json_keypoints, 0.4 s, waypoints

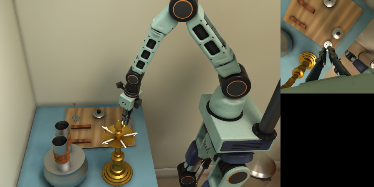R 427 -127 144, 10 -8 -99, -62 -78 0, 10. Base. Camera 511 828 1053, -12 -78 -61, -99 10 6
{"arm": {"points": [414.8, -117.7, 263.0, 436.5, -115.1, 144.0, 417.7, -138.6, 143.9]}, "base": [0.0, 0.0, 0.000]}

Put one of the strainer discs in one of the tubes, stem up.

{"arm": {"points": [430.9, -104.5, 417.7, 449.3, -105.5, 298.7, 436.6, -121.4, 298.6]}, "base": [0.0, -0.1, 0.000]}
